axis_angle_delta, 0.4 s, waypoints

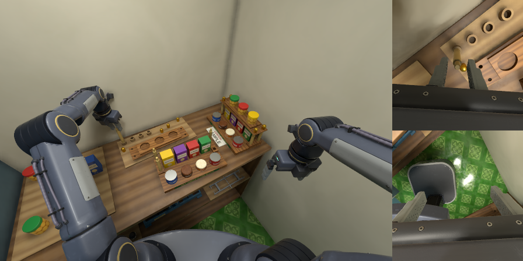R 310 -288 233, 0 0 -100, 0 -100 0, 110. L 622 426 139, 13 -3 -99, -17 -99 0, 32. Base. Head 1 46. Camera 53 1 726, 69 1 -73, 1 -100 0

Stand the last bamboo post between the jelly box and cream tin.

right position: 0.0 0.0 0.0
left position: 0.0 0.0 -1.9; rotation: 0.57 -0.81 -0.11 0.1
base: 0.0 0.0 0.0
